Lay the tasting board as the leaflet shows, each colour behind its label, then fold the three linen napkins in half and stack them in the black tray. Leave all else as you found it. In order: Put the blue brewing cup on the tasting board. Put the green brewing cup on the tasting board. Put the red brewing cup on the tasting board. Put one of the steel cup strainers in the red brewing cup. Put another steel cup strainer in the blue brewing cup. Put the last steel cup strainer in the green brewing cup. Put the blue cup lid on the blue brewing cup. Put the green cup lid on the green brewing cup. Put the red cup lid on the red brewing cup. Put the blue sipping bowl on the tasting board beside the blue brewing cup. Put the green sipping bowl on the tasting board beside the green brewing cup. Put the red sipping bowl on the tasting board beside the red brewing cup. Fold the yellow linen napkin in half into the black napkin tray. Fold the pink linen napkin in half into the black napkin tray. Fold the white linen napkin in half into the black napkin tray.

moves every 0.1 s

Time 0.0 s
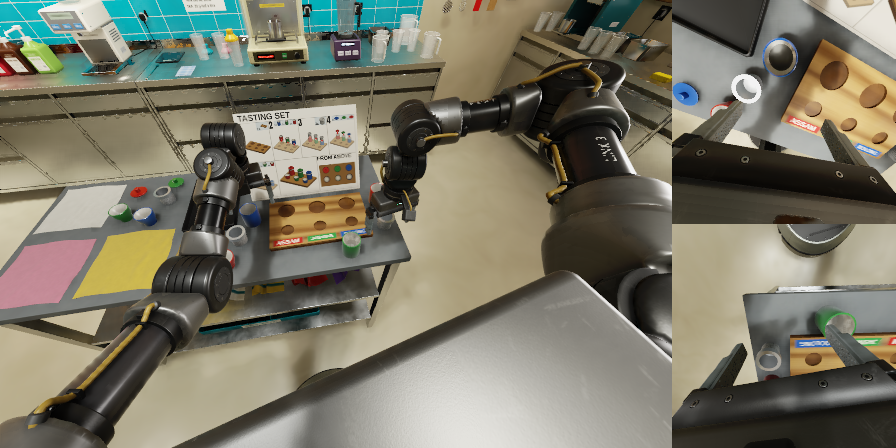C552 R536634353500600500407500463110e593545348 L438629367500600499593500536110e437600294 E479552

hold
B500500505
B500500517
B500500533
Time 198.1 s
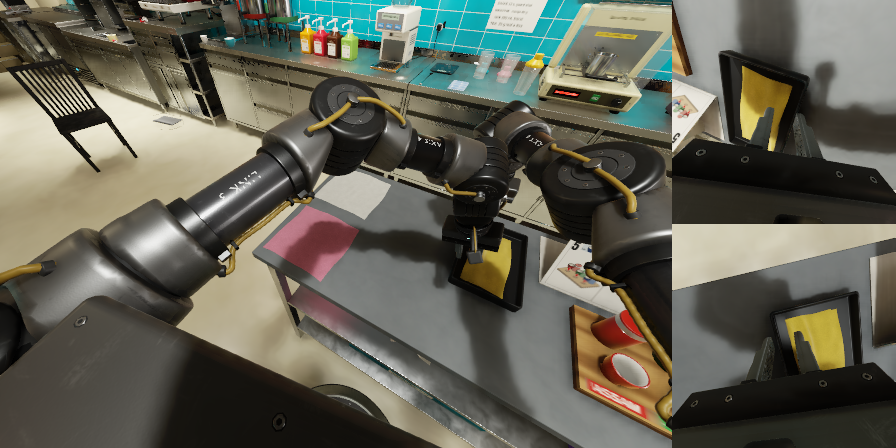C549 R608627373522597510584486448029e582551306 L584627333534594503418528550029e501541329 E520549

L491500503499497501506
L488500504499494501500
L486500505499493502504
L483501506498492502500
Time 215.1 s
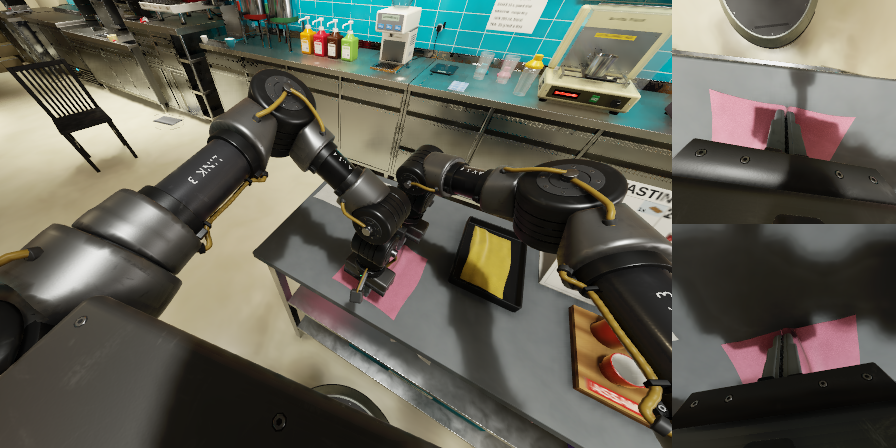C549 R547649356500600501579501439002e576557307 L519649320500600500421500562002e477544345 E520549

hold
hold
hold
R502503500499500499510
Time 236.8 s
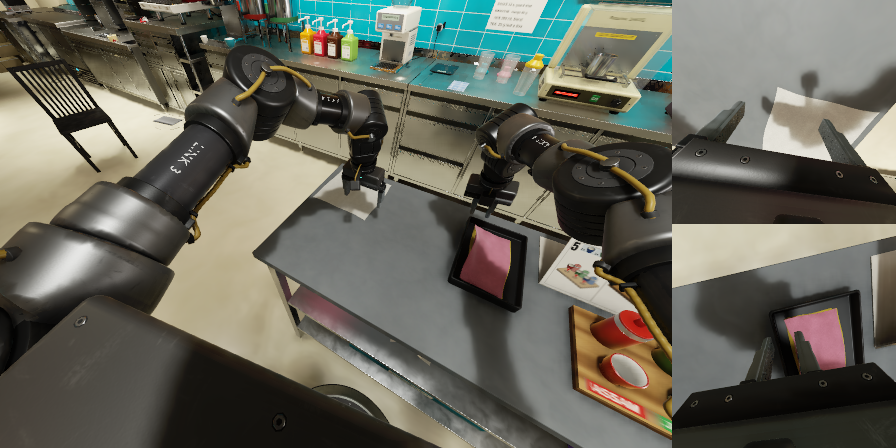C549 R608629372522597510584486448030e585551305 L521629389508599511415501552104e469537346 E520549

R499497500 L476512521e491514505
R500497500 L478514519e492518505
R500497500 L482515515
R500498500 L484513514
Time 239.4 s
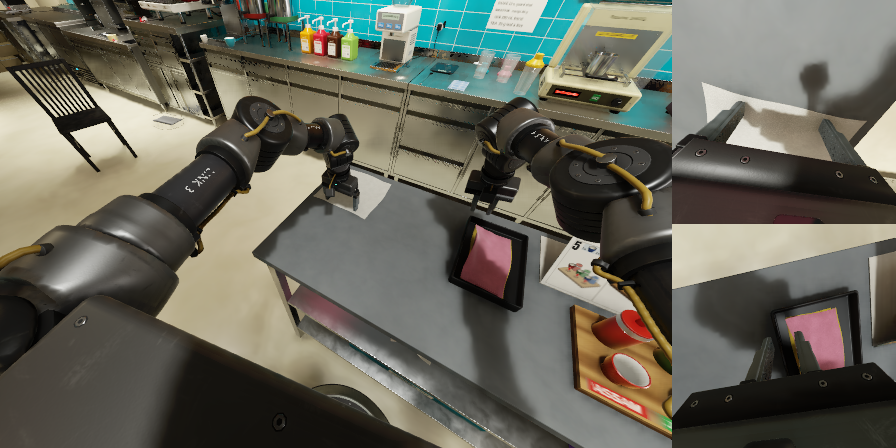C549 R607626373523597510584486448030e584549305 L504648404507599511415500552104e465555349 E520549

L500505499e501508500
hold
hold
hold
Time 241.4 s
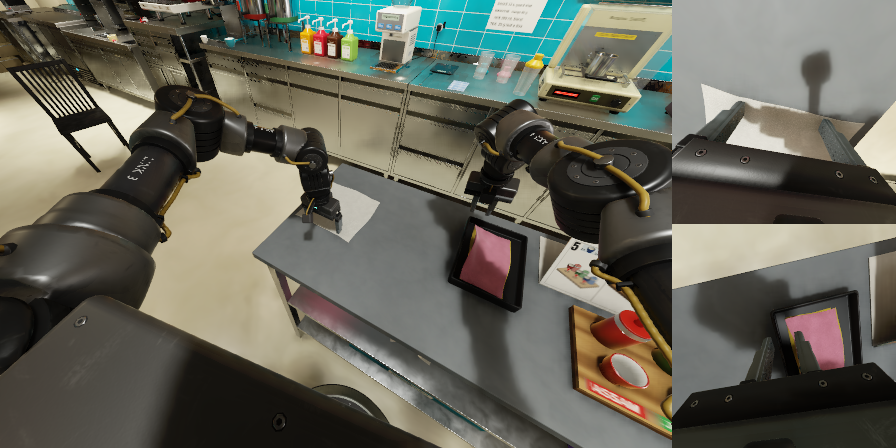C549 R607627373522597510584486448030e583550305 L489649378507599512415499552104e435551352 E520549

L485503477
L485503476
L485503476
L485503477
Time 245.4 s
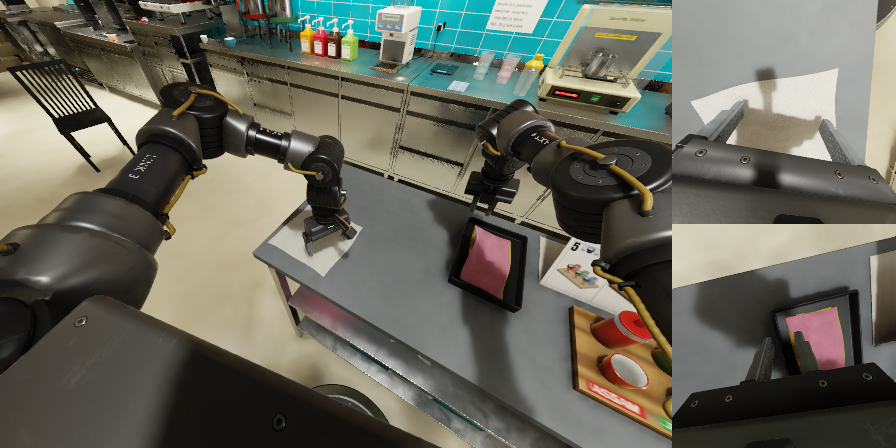C549 R607627372522597510584486448030e584550305 L494643354500600504415502447104e439550352 E520549

L513499502499483500500e513500500
L512500502499484499500e512501499
L512500502499484499500e512501499
L512499502498484500500e512497500
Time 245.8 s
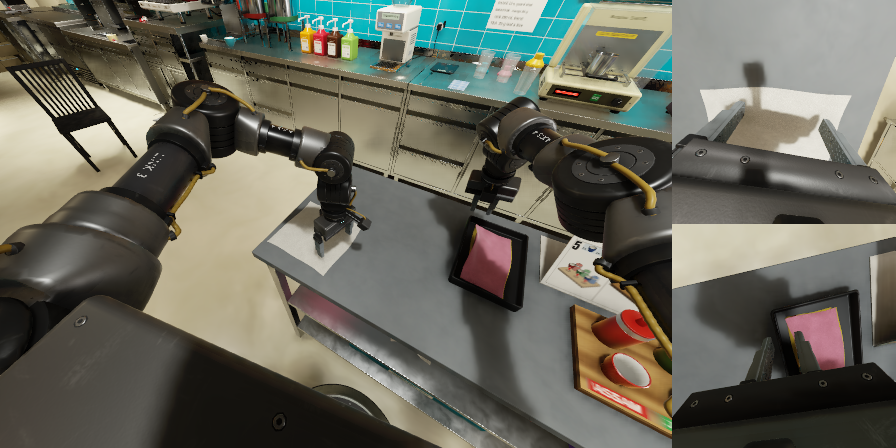C549 R607626372522597510584486448030e584550305 L500642355500600502431502427104e444549352 E520549

L511499502498485500500e514493499
L510500501499487499500e509495499
L508503501500490499500e507503499
L506507501500493500500
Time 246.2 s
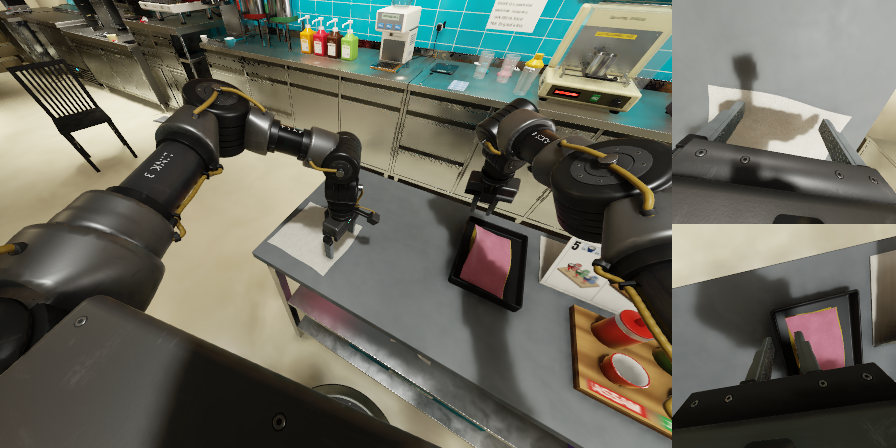C549 R607627372522597510584486448030e584550305 L503643355500600501445501417104e448548352 E520549

L503511501500496500500
L500515500
L500513500
L500509500
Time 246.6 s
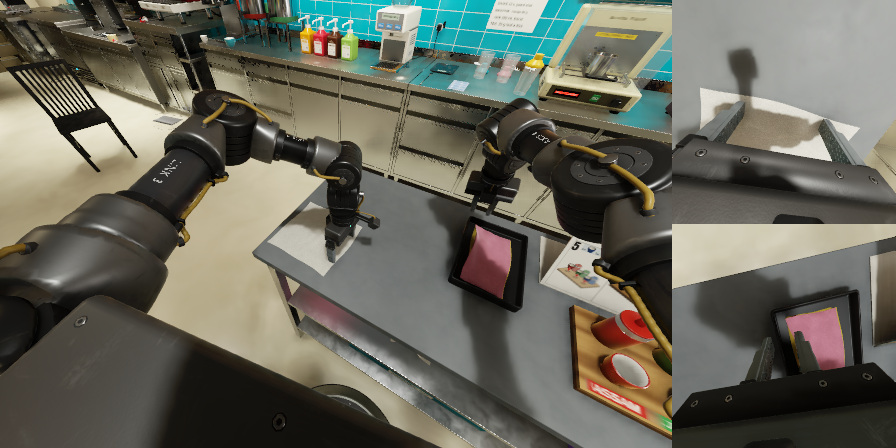C549 R607627372522597510584486448030e584550305 L504649356500600501448501415104e450553351 E520549

hold
hold
hold
L502503498
L505503496
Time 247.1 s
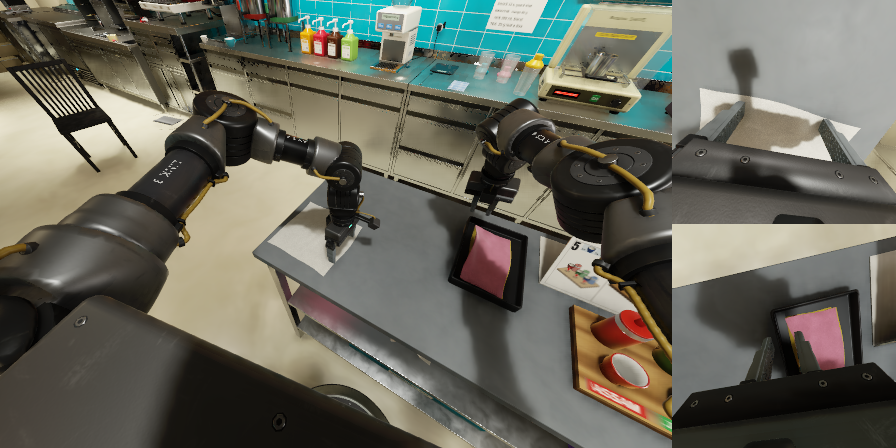C549 R607627372522597510584486448030e584550305 L504649356500600501448501415104e450553352 E520549

L509503493
L512503492
L515503490
L517503489
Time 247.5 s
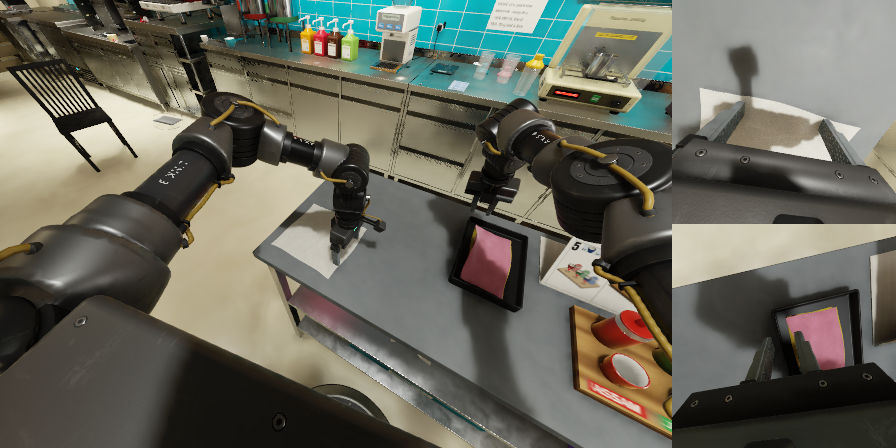C549 R607627372522597510584486448030e584550305 L508649353500600501448501415104e454553351 E520549

L519503488
L520504487
L521504486
L523504485
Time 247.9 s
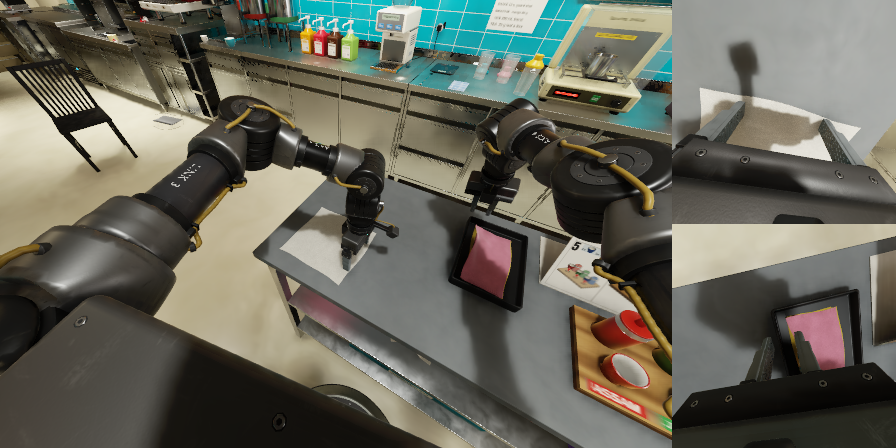C549 R607627372522597510584486448030e585550305 L516649349500600501448501415104e462554350 E520549

L524504484e522501494
L523504484
L523504485
L523504484499500499500
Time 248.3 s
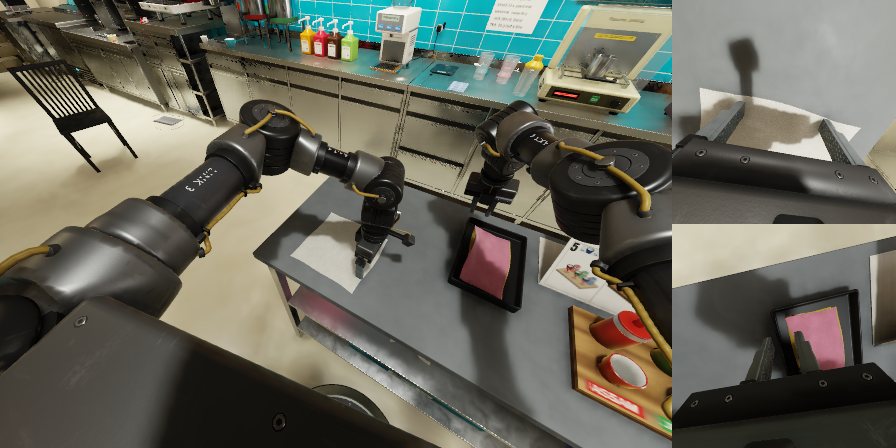C549 R607628372522597510584486448030e584550305 L525650343500600501447501415104e471555347 E520549

L523504485
L523504485
L523504484
L523504484
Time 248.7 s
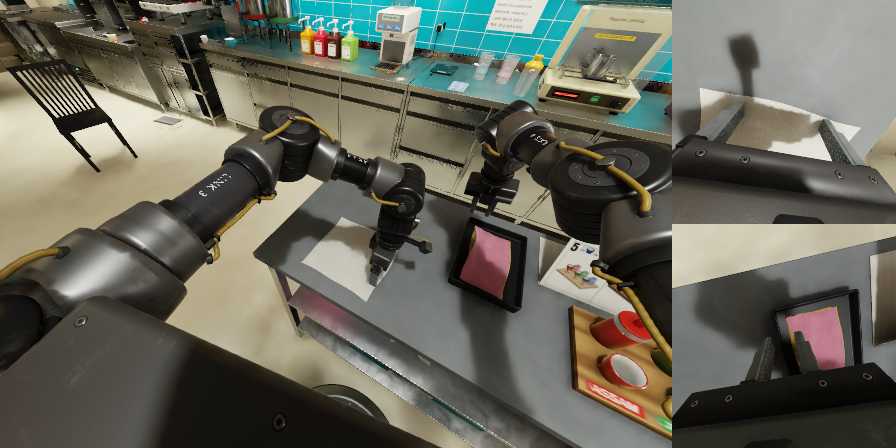C549 R607628372522597510584486448030e585550305 L533650338500600501448501415104e479556344 E520549

L523504484
L523504484
L523504485
L522504486
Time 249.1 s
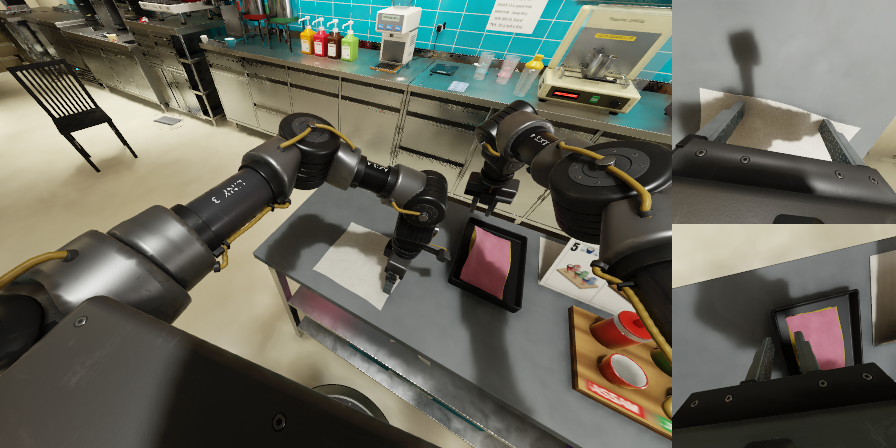C549 R607628372522597510584486448030e584550305 L543650332500600501448501415104e488557339 E520549

L519504487
L517504488
L515504489
L512504491
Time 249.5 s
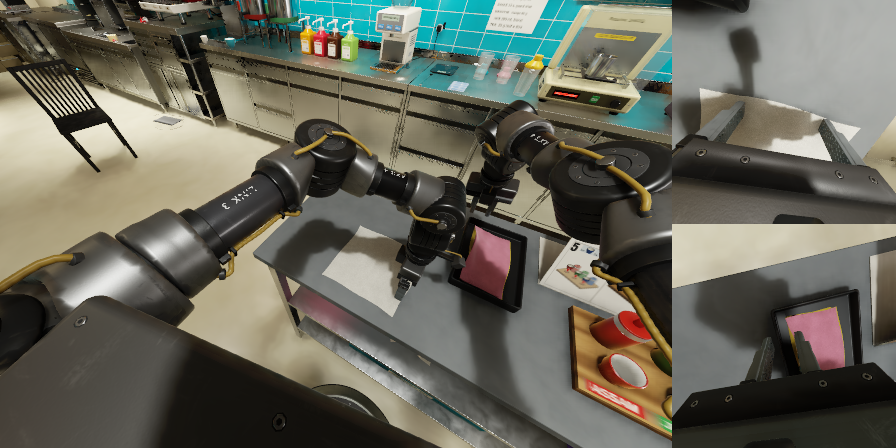C549 R607628372522597510584486448030e584550305 L549650328500600501448501415104e494558336 E520549

L510504492
L508504494
L506504496
hold
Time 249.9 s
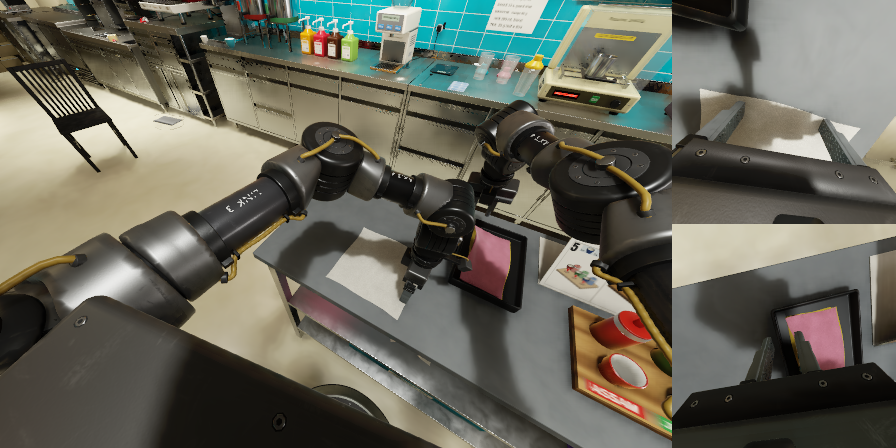C549 R607628372522597510584486448030e584550305 L551650326500600501448501415104e496558334 E520549

hold
L502504498
L502503498
R498501500 L502497498e502495501
R494501499499501501500 L502491498500500500497e501487499
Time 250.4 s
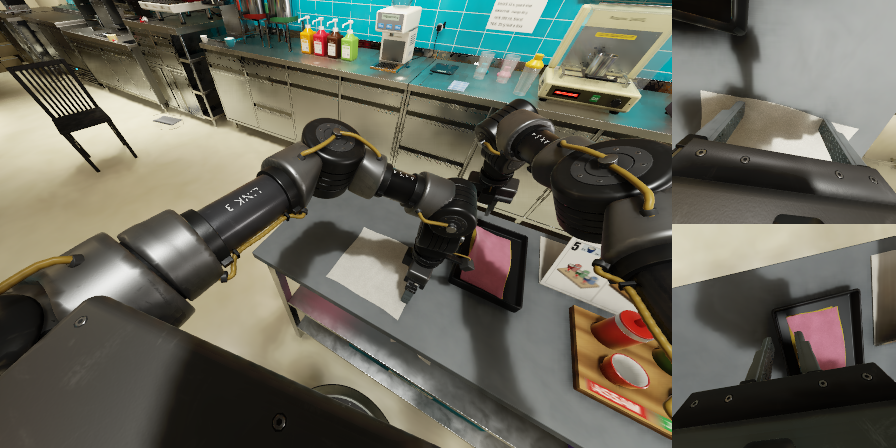C549 R606627372521597510584487448030e584549305 L552648326500600501448501415104e496556334 E520549

R491500497499501502500 L499486499500502500500e499484501
R487499497499500503503 L496485499500504500495
R485500497499500503500 L492491499500508500500
R483501497498501504500 L491496499499512500495
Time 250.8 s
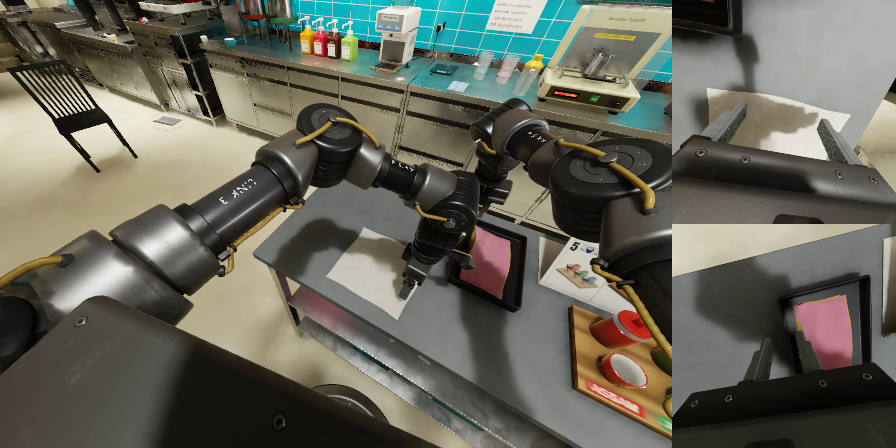C549 R600628371517598508584489448033e583550306 L550644325500600501440501420094e495552335 E520549

R482501497498501504500 L490499499499515500500
R479502496498501504504 L488499498500516500495
R477501494498501505500e502495499 L488498498500516500500
R475501494498501506500e503493499 L488498497500517500494
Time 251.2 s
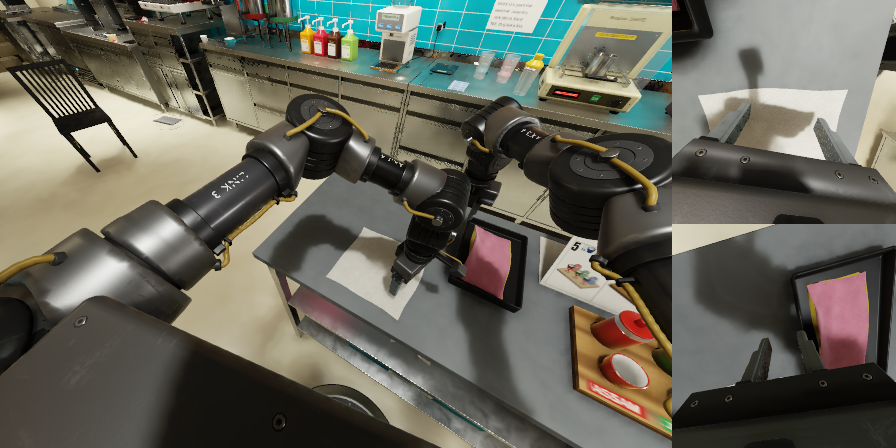C549 R591628369510599505584494447037e582548306 L545643324500600500422501437083e491549337 E520549

R474501494498502507500e501495499 L488499497500517500500
R471501494497502507503e497495501 L488499498500516500496
R470503494497501506500e497498502 L488499499500516500500
R471504494498501505500e500499501 L488498499500516500494
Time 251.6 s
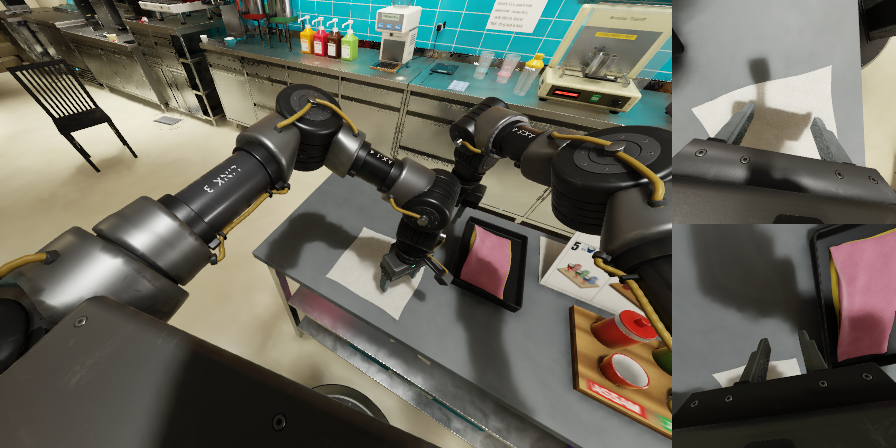C549 R578629367501600501583499445040e581546306 L540642324500600501409501459073e488547339 E520549

R473506493 L488498498500516500500
R474507494 L488499497500517500495
R474509494 L488499498500516500500
R474509494 L488498498499516500495
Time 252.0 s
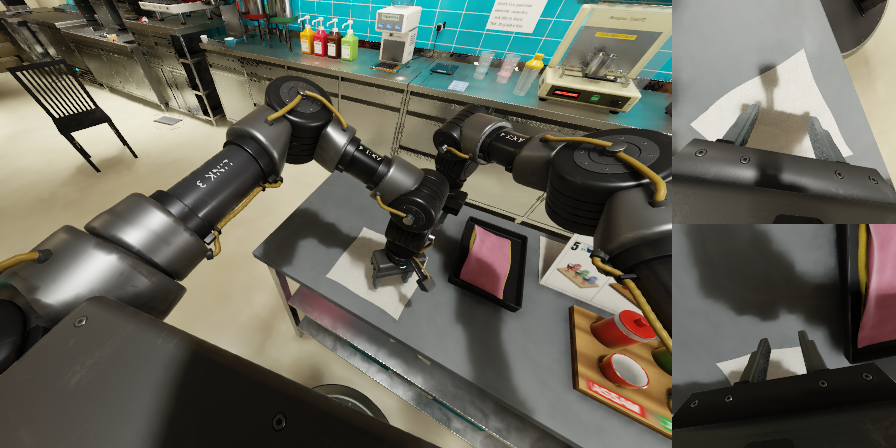C549 R568632364500600500583500444040e580547306 L535642323500600501402501480068e484545341 E520549

R474509494 L488498498499516500500e494493502
R475509494 L488499498500516500495e494493502
R477508494 L488499498500517500500e495493501
R480507495 L489498498500517500495e495494501
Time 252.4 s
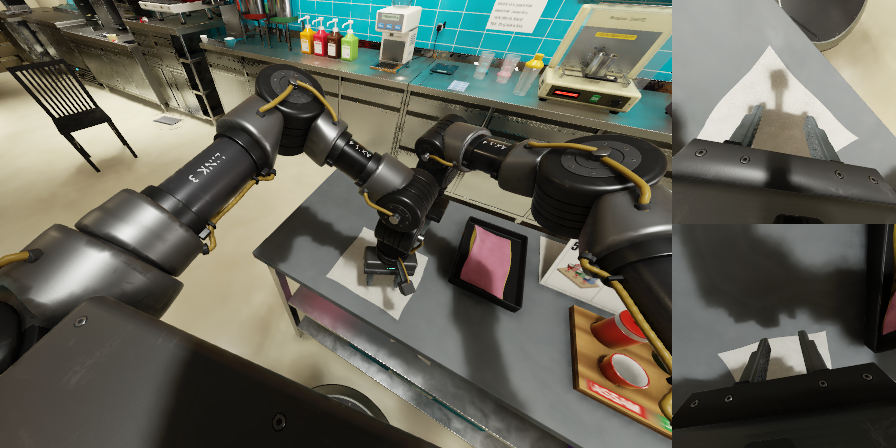C549 R557636362500600500583500444040e578549306 L530641322500600500400500505058e481541342 E520549

R482506496 L489498498500516500500
R483506496 L488499498500516500495
R485505496 L488499498500516500500
R487504496 L488499498500516500496
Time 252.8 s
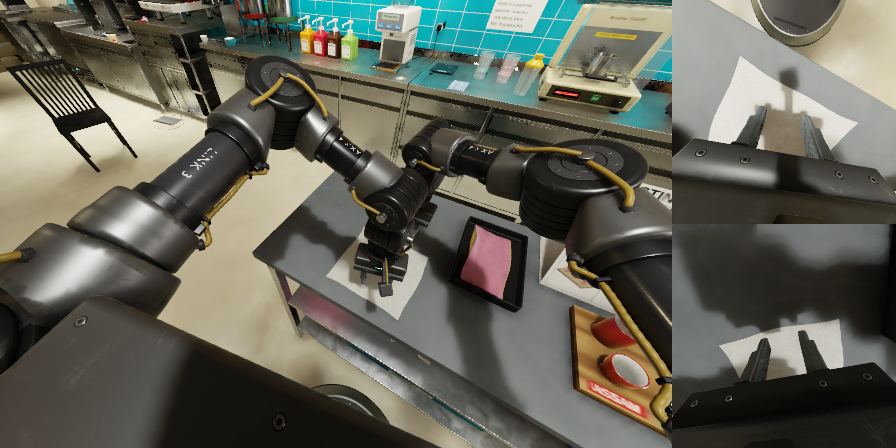C549 R550638360500600500583500444040e575551307 L525640321500600500405500530048e478539343 E520549

R490503497 L489499498500515500500
R493502498 L490498498500513500500
R495502499 L492499498500511500500
R496501499 L494500499500509501497
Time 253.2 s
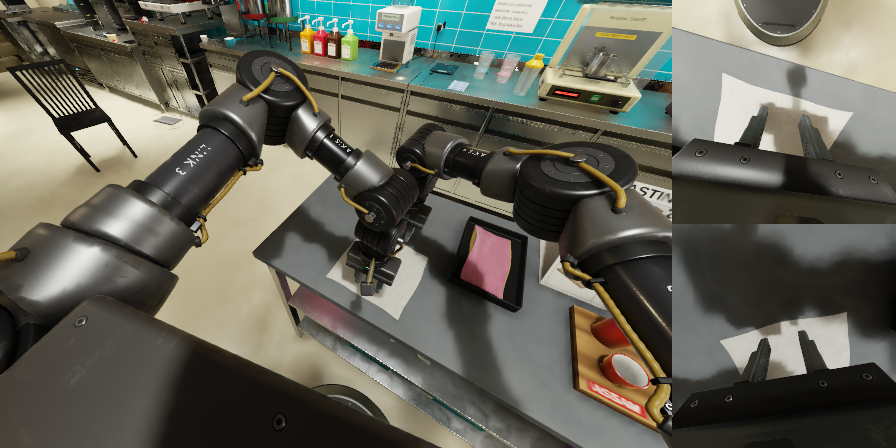C549 R546639359500600500583500444040e573551307 L520640320500600501413500550041e475538344 E520549

R497501500 L496500499500506501500
L497499499500504500500
R499500499 L498499500500503500500
R499500499
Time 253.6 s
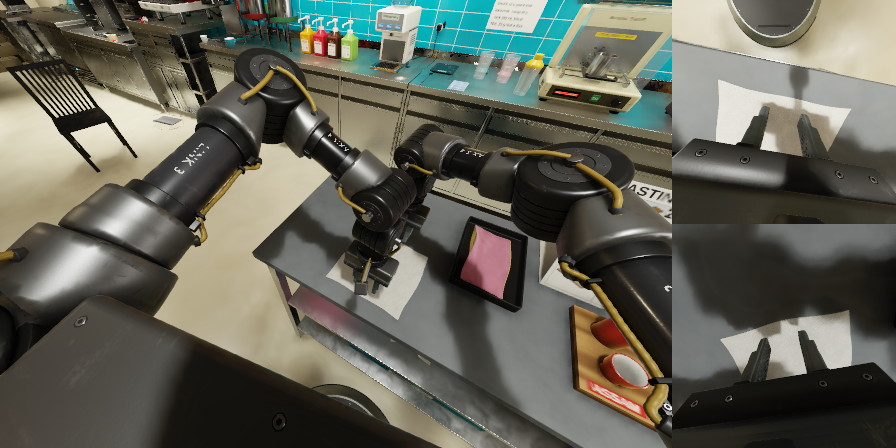C549 R545640359500600500583500444040e572552307 L519640320500600501417499555041e474537344 E520549

L499500500
hold
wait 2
R500503500 L500503499
R500506500 L500506499
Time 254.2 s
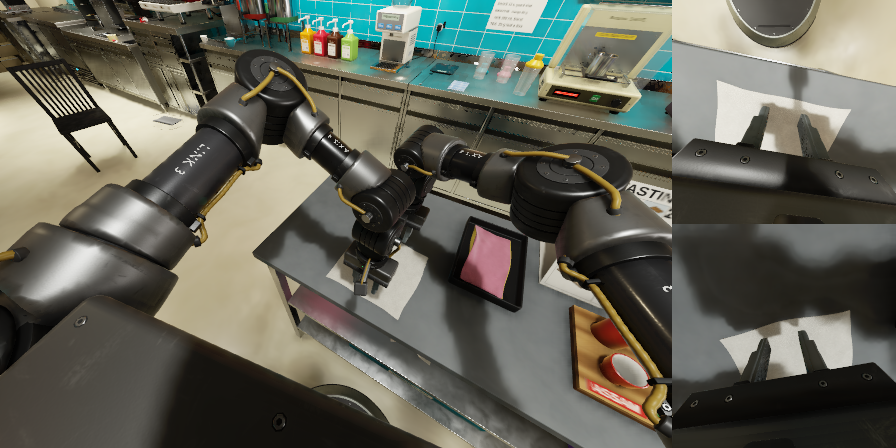C549 R545641359500600500583500444040e572552307 L519641320500600501417499555041e474538345 E520549

R500509500 L500508500
R500510500 L500509500
R499510499 L500510500
R499510500 L500511500
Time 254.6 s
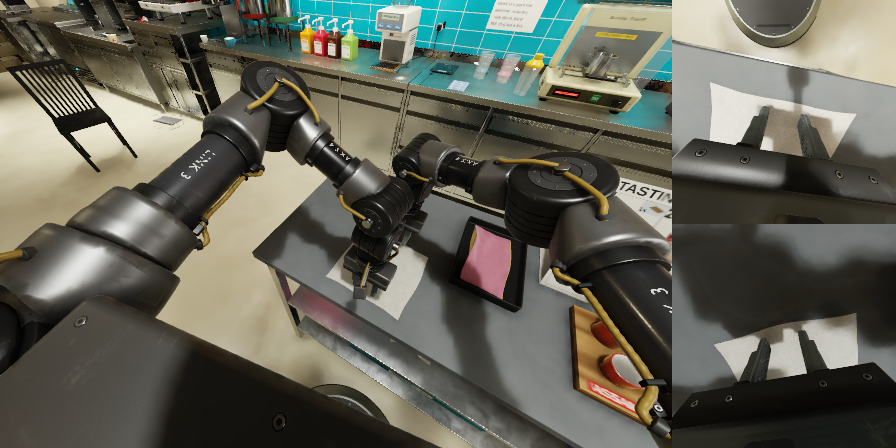C549 R545645359500600500583500444040e572555307 L519645320500600501417499555041e475541345 E520549

R500510500 L500510500
R500509500 L500509500
R500508499 L500507500500501500500
R500506499 L500506500
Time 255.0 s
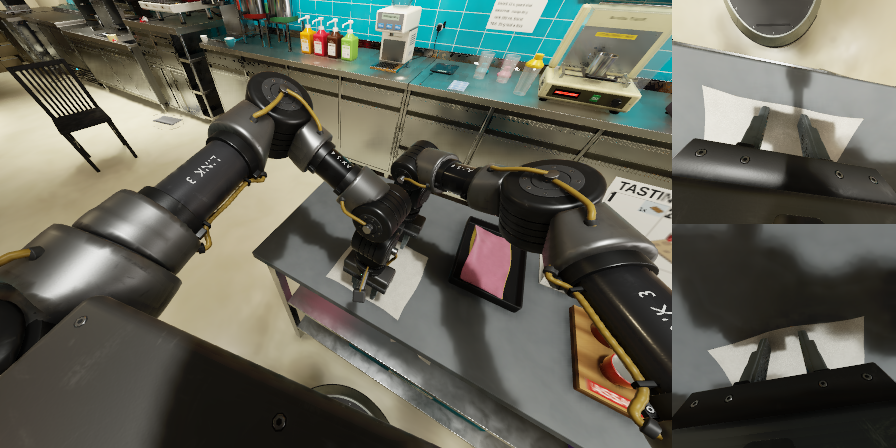C549 R545648359500600500583500444040e571558307 L519648320500600500417499556041e475545345 E520549

R500504500 L500504500
R500503500 L500503499
R500503500 L500503500
hold
hold
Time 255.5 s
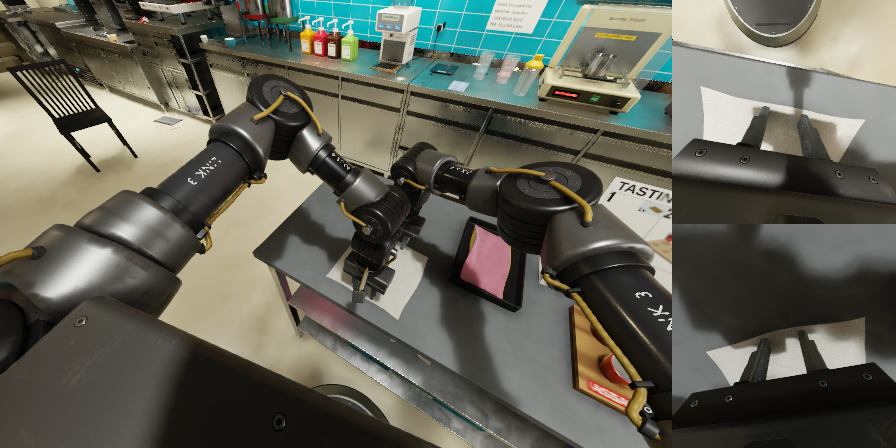C549 R546649359500600500583500444040e571559308 L519649320500600501417500556041e475545345 E520549

R500503500500500500497 L500503500499500500497
Le500499500
hold
L501503499500500500497
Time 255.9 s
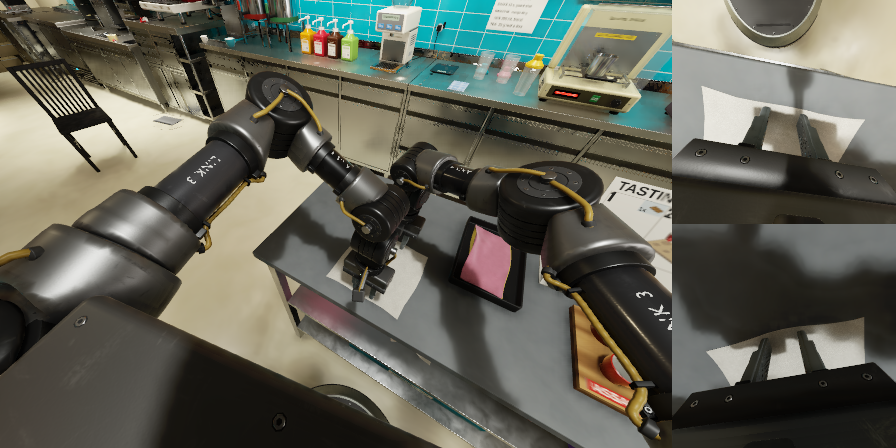C549 R546649359500600501583500444037e571558308 L519649321500600500417500556039e476545345 E520549

R500503500499500501497
L500503500500500500497
R499503500500500500497
L500503500500500500497
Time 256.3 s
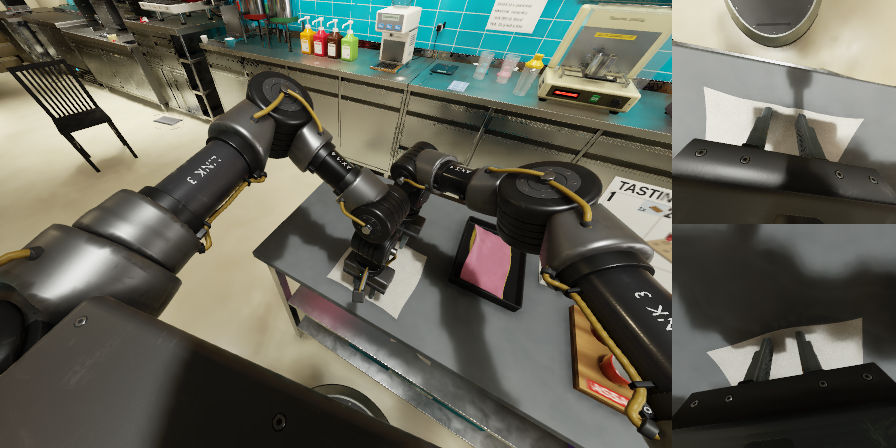C549 R545649359500600500583500444032e570558308 L519649320500600501417500556034e476544345 E520549

R500503500500500501497
L499503500500500500497
R500503500500500500497
L500503500499500500497
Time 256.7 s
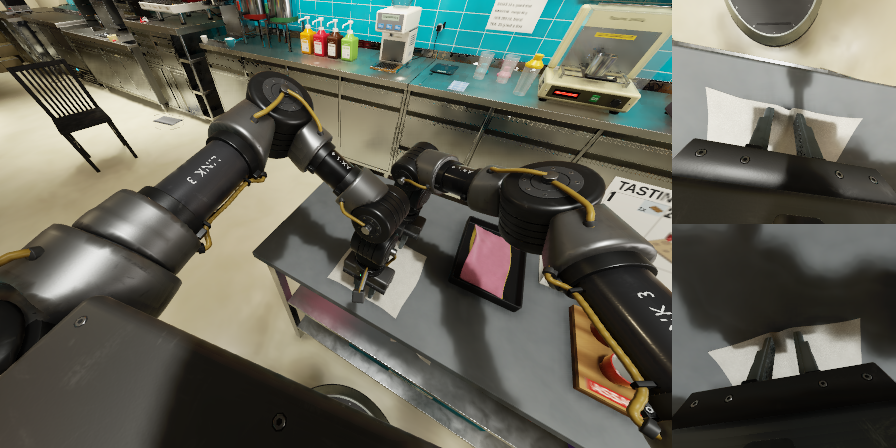C549 R546649359500600500583500444027e571558308 L519649320500600501417500556029e475544345 E520549

R499503501500500501497
L500503500500500500497
R499503501500500500497 L500503500
L500503500500500500497
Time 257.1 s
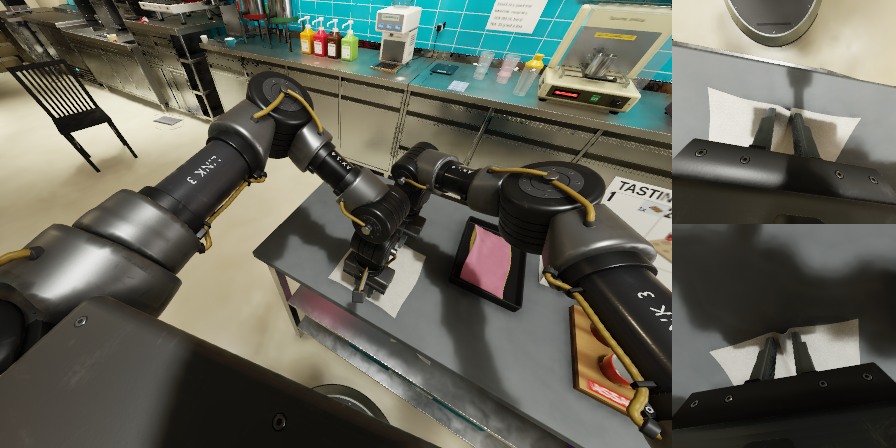C549 R546649359500600500583500444022e571558308 L519649320500600501417500556024e476545345 E520549

R499503501500499501497
L499503500499500500497
R499503500500500500497
L500503500500500500497
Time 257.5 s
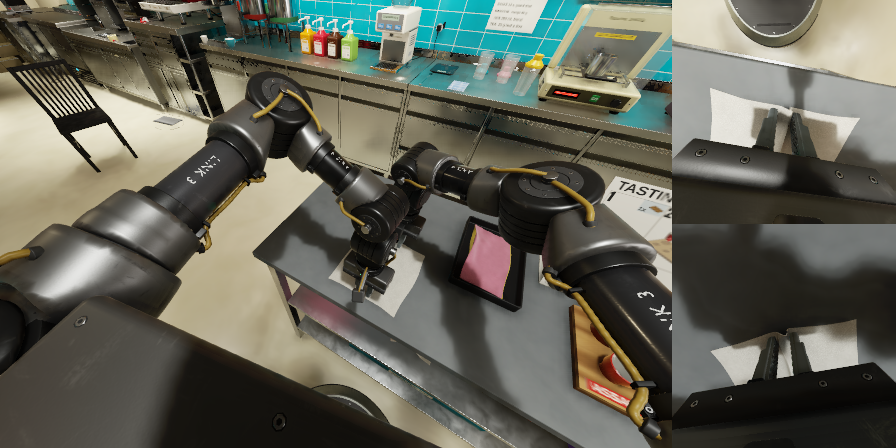C549 R546649359500600501583500444018e571558308 L519649320500600500417500556019e475545345 E520549

R499503501500500501497
L500503500500499500497
R500503500499500500497
L500503500499500500497
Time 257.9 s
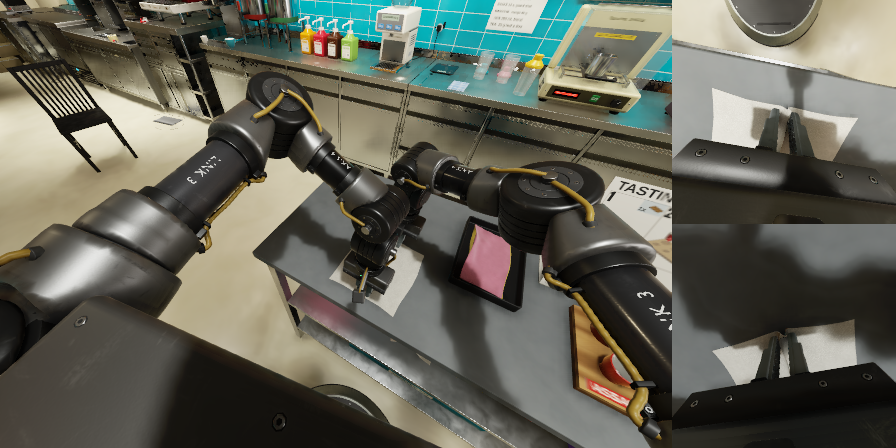C549 R546649359500600500583500444013e570559308 L519649320500600501417500555015e475545345 E520549

R499503501500500500497
L500503500500500500497
R500503500500500501497
L500503500
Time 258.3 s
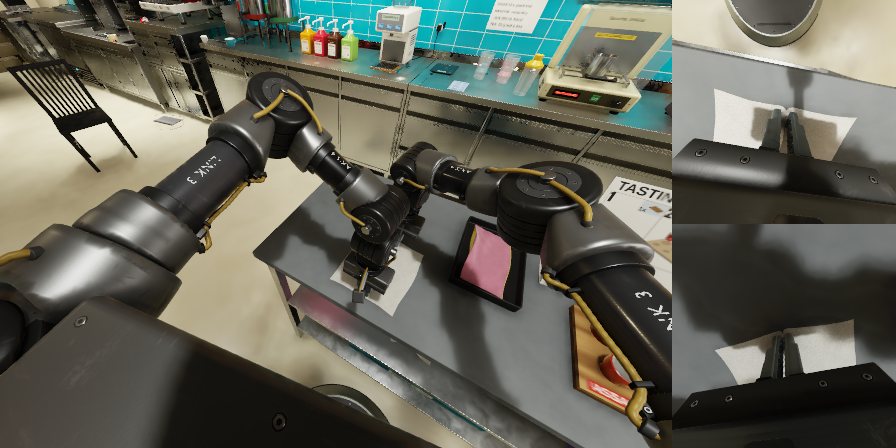C549 R545649359500600500583500444005e571559308 L519649320500600501417500556010e476545345 E520549

R501503500500500500497
hold
hold
hold
L500503500499500501496
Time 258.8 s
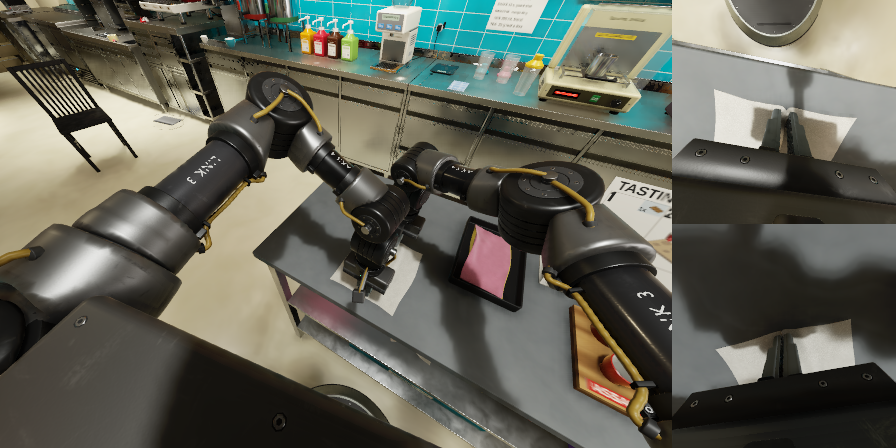C549 R545649359500600501583501444002e571558308 L519649320500600501417500556010e476545345 E520549

hold
L500503500500500500500
hold
hold
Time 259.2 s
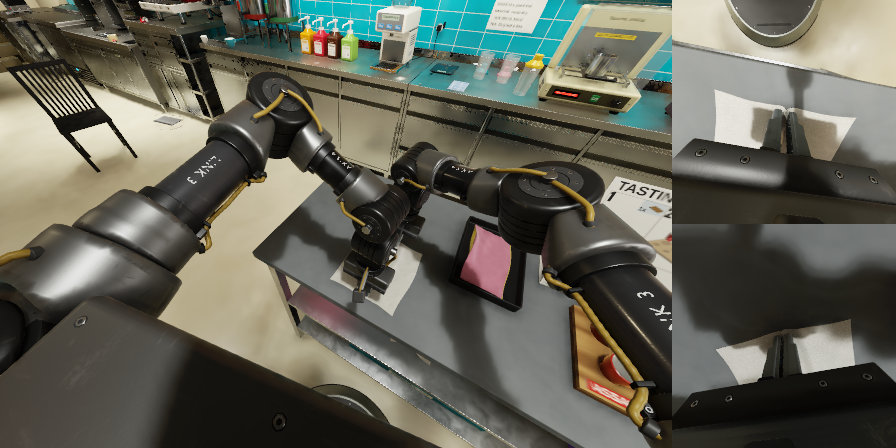C549 R545649359500600501583501444002e571558308 L519649320500600500417500556009e476545345 E520549

R501503500 L500503500500500500497
L500503500500500500497
L500503500500500500497
hold
L500503500499500500497
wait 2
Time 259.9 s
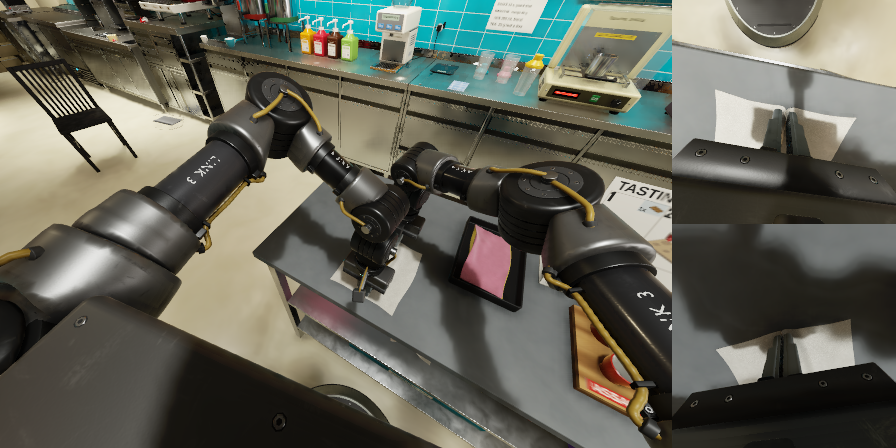C549 R545649359500600501583501444002e571558308 L519649320500600500417500556008e475545345 E520549

R501498500 L500498500
R501493499499500500500 L500493501
R500486500 L501487501500500500497
R499482500 L500482499
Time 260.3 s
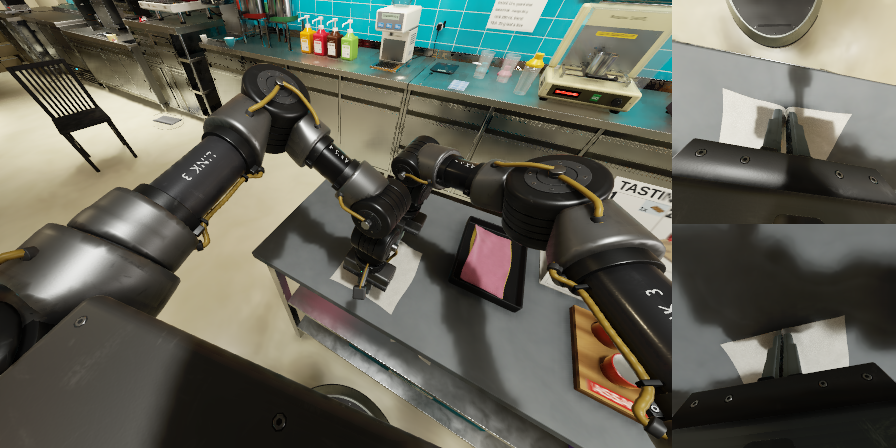C549 R545645359500600500583500444002e571556307 L519645320500600500417500556008e474542345 E520549

R500480499 L499480499
R500480499e504481501 L500480500
R500480500e500478499 L501480500
R500480500 L500481500
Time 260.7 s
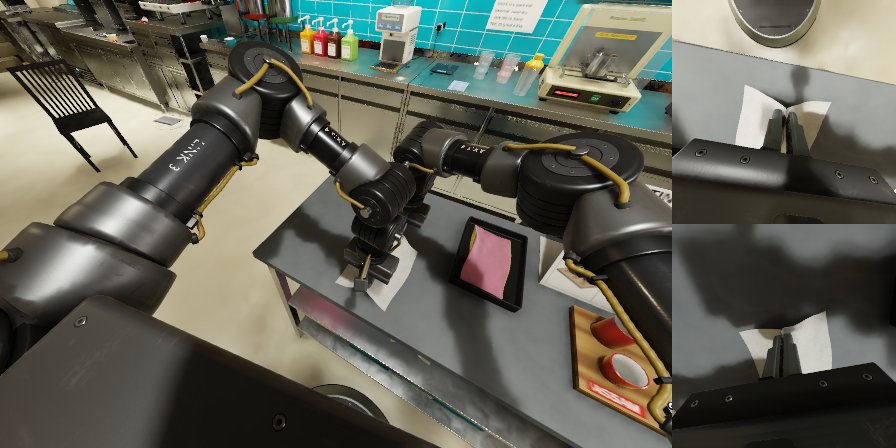C549 R545636359500600500583500444002e572548307 L519636320500600500417500556008e473535344 E520549

R500481500 L500481500
R501480500 L501480500
R501480501501499499500 L502481500501500500500
R503482502e499482498 L504482501501499499500
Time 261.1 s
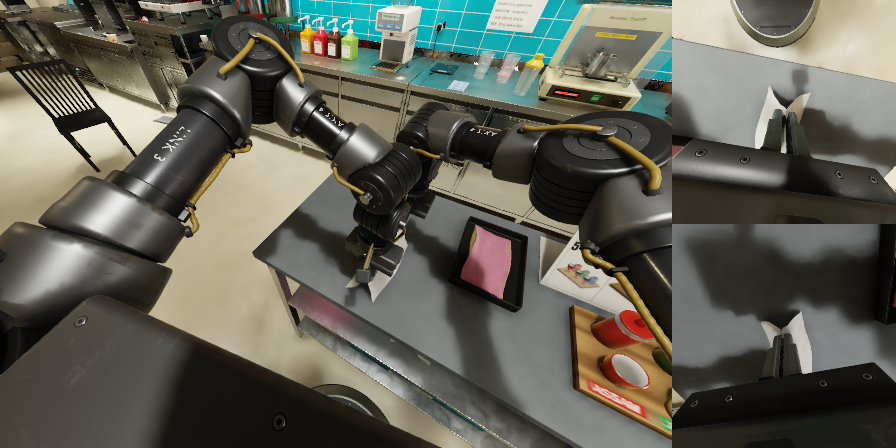C549 R545629359500600501583500445002e573542306 L519628320501600501417500556008e471529343 E520549

R504482504502499499500e500479497 L506482502501499498500
R504482505503499499500e503484497 L507482504501499497500
R505484505503498498500 L508484503502498496500
R506485505503498498500 L508485503502498496500
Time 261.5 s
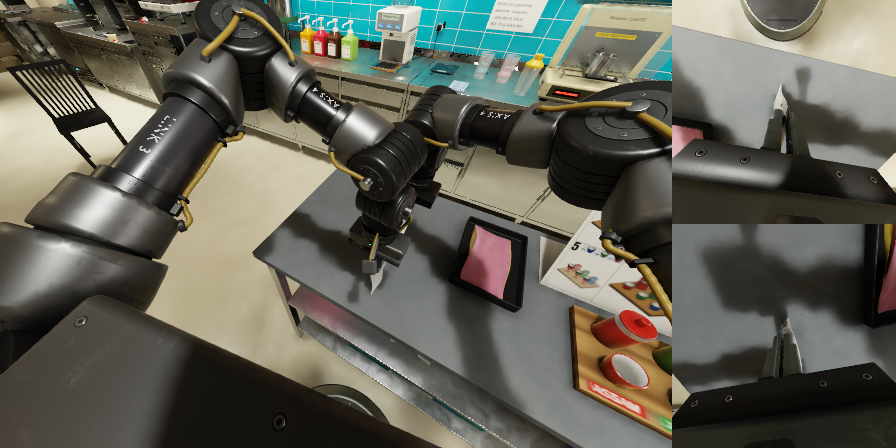C549 R548620361503600505585500447002e574535305 L523620322506600503415503553008e470523342 E520549

R505488504502499498500 L507488502501499497500
R503491503 L505492502501499498500
R502496502501499499500 L503496501
hold
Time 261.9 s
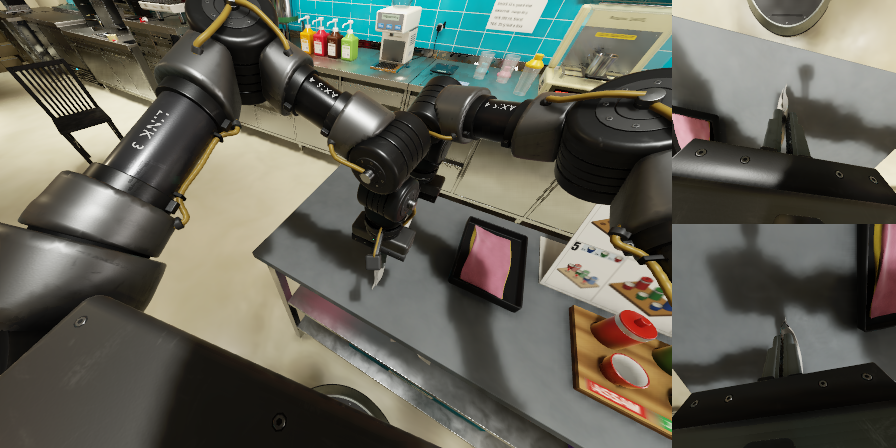C549 R549617362505600507585500448002e574532305 L525617322508600505415505552008e469521342 E520549

R500500500
hold
hold
hold
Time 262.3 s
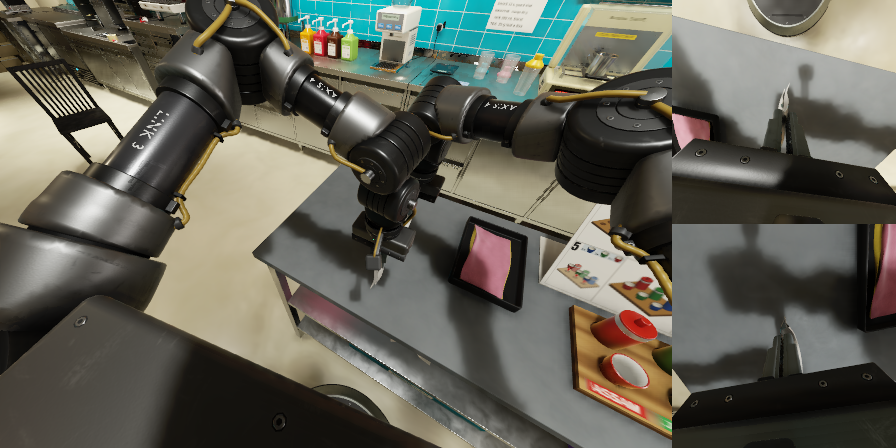C549 R549617362505600507585500448002e574532305 L525617322508600505415505552008e469521342 E520549

hold
hold
hold
R505500500 L504499500500500499500e501498499
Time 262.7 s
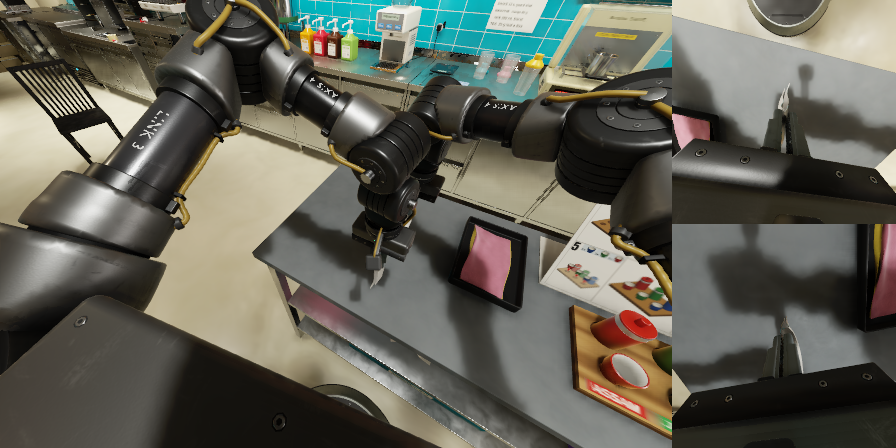C549 R549617362505600507585500448002e574532305 L525617322508600505415505552008e469521342 E520549

R510499501500500499500 L509499501500500498500e502499499
R515499502501500498500 L515499502499500497500e504501499
R519499502501500498500 L519499502499500496500
R523499503501500497500 L523499503500500495500
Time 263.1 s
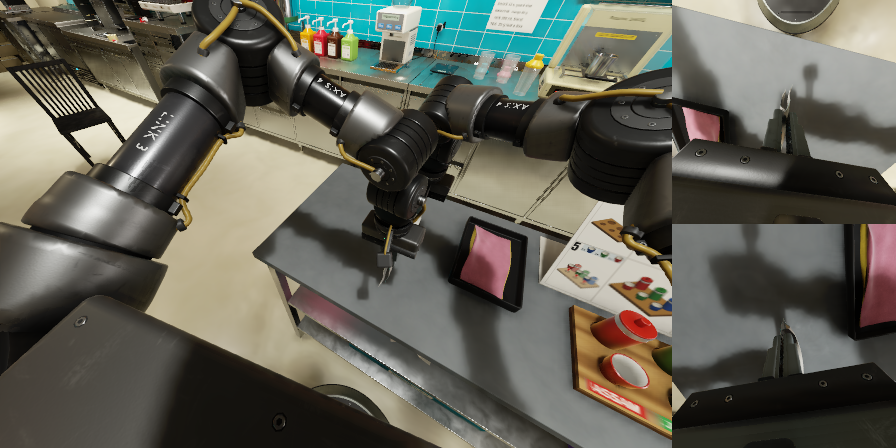C549 R556617363507599508585498448002e577532304 L532617323513599504415509552008e471521341 E520549

R526498503501500497500 L526499503500499494500
R529498503501500496500 L529498503499499493500
R532498503501500496500 L532498503499500492500
R533498504501500496500 L533498504499500492500
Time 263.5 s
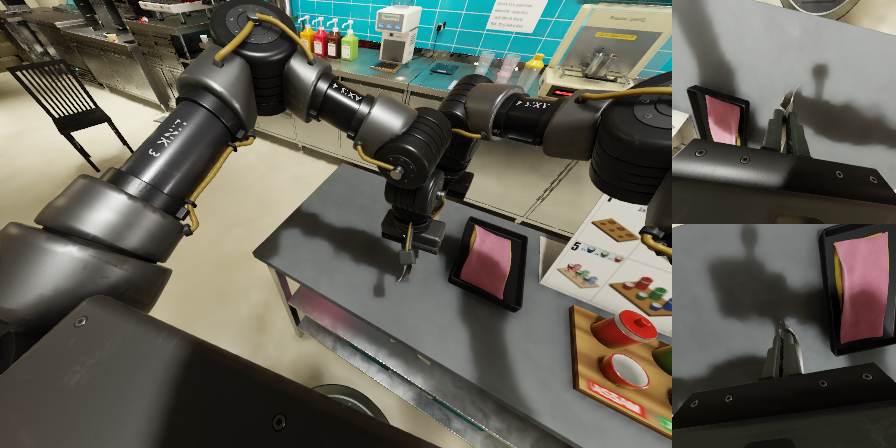C549 R569616365513599509585494448002e582531303 L545616325524597503416519552008e474524341 E520549

R532498504502500496500 L532498504499499493500
R532498504502500495500 L533498503500499493500
R532498504501500495500 L532497504500499492500
R532498504501500496500 L532497504499499492500e510506497
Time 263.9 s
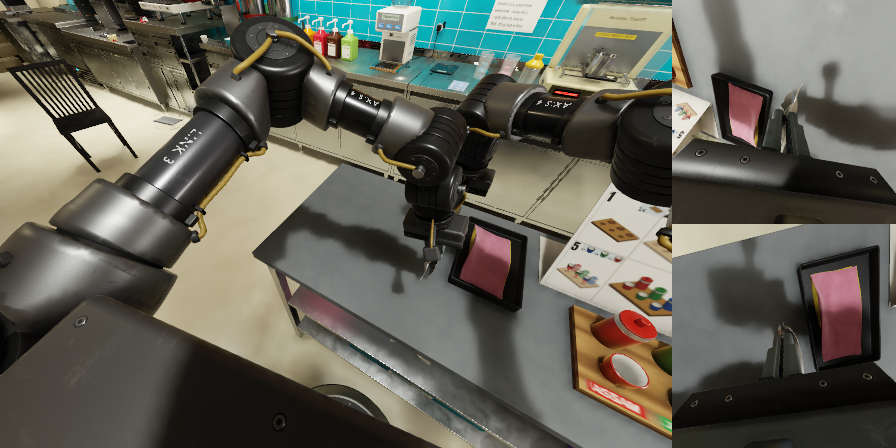C549 R583615367519598511585489448002e586531302 L559615327534594502418528550008e479528340 E520549

R533498504501500496500 L532498504499499492500
R533498504501499495500 L533498503499499492500
R532498503501499495500 L533498501499499493500
R532499500500500494500 L532499499498499493500
